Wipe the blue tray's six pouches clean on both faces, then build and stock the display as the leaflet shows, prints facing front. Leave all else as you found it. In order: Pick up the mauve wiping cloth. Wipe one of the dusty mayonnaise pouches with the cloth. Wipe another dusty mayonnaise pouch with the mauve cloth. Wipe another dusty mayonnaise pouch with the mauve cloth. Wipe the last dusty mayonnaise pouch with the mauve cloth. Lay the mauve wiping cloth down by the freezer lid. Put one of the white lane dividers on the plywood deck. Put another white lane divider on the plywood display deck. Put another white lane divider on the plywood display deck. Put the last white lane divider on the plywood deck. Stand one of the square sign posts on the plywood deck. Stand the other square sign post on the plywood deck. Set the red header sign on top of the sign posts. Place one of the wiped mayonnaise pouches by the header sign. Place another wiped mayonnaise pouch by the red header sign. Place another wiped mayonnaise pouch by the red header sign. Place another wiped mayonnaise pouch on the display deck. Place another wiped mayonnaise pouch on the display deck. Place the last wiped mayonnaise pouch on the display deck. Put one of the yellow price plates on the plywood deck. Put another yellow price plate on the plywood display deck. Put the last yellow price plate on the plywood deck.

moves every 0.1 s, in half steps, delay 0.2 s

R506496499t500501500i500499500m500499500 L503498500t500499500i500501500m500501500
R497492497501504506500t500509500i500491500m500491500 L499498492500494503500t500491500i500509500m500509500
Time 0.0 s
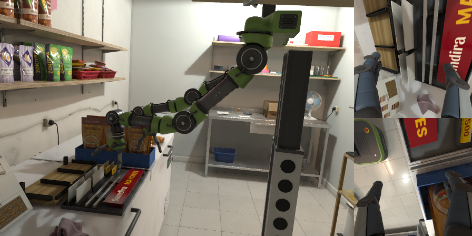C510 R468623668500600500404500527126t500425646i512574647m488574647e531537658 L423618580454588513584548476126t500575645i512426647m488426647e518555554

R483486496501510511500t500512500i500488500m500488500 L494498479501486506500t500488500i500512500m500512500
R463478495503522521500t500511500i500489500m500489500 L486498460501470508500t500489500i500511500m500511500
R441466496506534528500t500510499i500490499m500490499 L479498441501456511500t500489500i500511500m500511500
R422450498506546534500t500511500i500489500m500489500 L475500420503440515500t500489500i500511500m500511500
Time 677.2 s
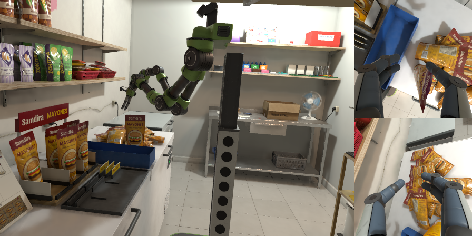C510 R429532827459563566589543514034t500474646i512525646m488525646e513570759 L416573755463592492480501598053t500536645i512465646m488466646e492551679

L568502559501518498500
L543502533501512498500
hold
L507498501502502501500
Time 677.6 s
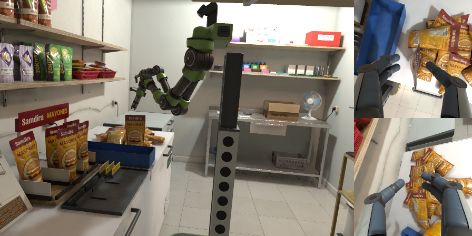C510 R430532827459563566589543514034t500474646i512525646m488525646e513570759 L430573768463593497493501600053t500536645i512465646m488466646e496550683

hold
hold
hold
hold
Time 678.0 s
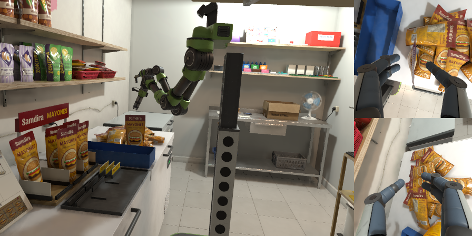C510 R429532827459563566589543515034t500474646i512525646m488525646e513570759 L431573769462593498495500600053t500536645i512465646m488466646e497551683

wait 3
L503520497t500495500i500505500m500505500
L503546497500498500500
L504574498501496498500t500495500
L504588498501494498500t500495500i500505500m500504500
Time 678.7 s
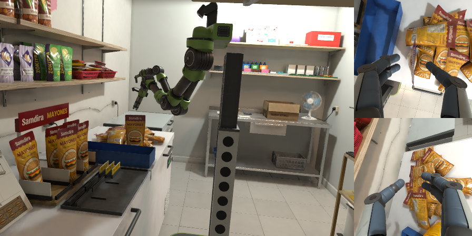C510 R429532827459563566589543515034t500474646i512525646m488525646e513570759 L431576769462593498495500600048t500533645i512468646m488469646e497551683

L503588500t500495500i500505500m500504500
L503582497t500495500m500504500
L503572497t500495500i500504500m500504500
L503562497t500499500i500500501m500500501
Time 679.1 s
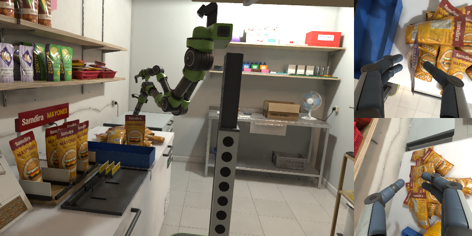C510 R429532827459563566589543515034t500474646i512525646m488525646e513570759 L432589769463593497492500600038t500528645i512473646m488472646e498554681

L503554497t500495499i500504500m500503500
L503546497t500499500i500503500
L503530497t500496499i500504499m500504499
Lt500501501i500501500m500502500
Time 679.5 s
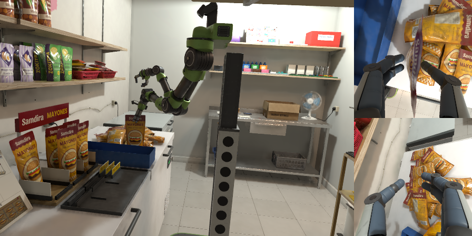C510 R429532827459563566589543515034t500474646i512525646m488525646e513570759 L432600769463593497492500600032t500524645i512475647m488475647e499555680

hold
L503500497t500497500i500503500m500503500
L503500497500498500500t500495500i500505500m500504500
Lt500495500m500504500
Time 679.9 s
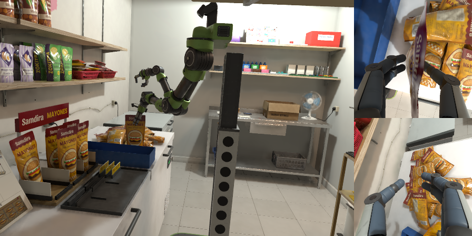C510 R429532827459563566589543515034t500474646i512525646m488525646e513570759 L432603769463593497492500600029t500524646i512477646m488477646e499555679

Lt500495500i500504500m500504500
Lt500495500i500505500m500504500
Lt500495500m500504500
Lt500495500i500505500m500504500
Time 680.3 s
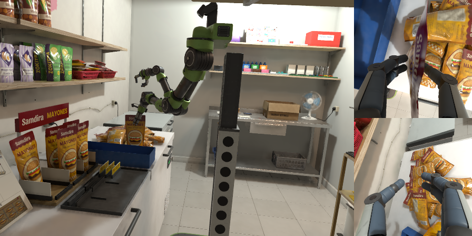C510 R429532827459563566589543515034t500474646i512525646m488525646e513570759 L432603769463593497491500600018t500518645i512482646m488482646e499555680

Lt500495500i500505500m500504500
Lt500495500i500505500m500504500
Lt500495500i500505500m500505500
Lt500494500i500505500m500505500
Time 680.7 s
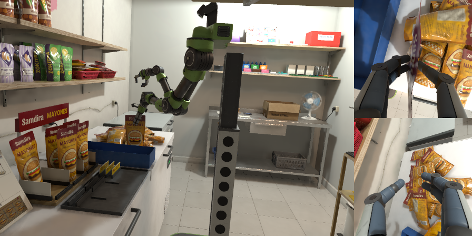C510 R429532827459563566589543515034t500474646i512525646m488525646e513570759 L432603769463593497491500600008t500512646i512488647m488486646e499555680

Lt500494500i500505500m500505500
Lt500493499i500506499m500506499
Lt500492498i500507499m500506499
Lt500497498i500507499m500507499
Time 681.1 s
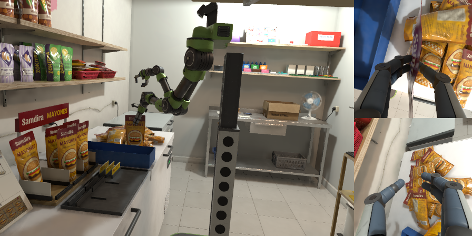C510 R429532827459563566589543515034t500474646i512525646m488525646e513570759 L432603769463593497491500600002t500509647i512491647m488489647e499555680

Li500507499m500507499
Li500502499m500508499
Lm500508499
Lt500492497i500506498m500505498
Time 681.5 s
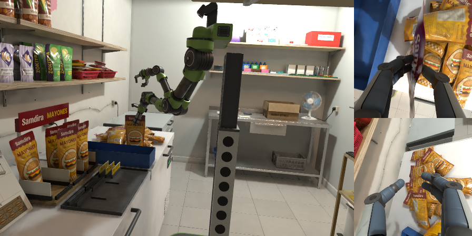C510 R429532827459563566589543515034t500474646i512525646m488525646e513570759 L432603769463593497491500600000t500509647i512494648m488492648e499555680

Lt500485493i500512495m500510494
Lt500478489i500518492m500516491
Lt500477487i500519491m500517491
hold
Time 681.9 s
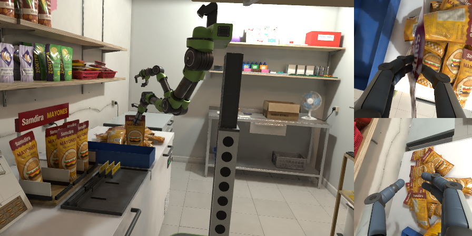C510 R429532827459563566589543515034t500474646i512525646m488525646e513570759 L432603769463593497491500600000t500509646i512495648m488495647e499555680

hold
hold
L503474497
L503448497
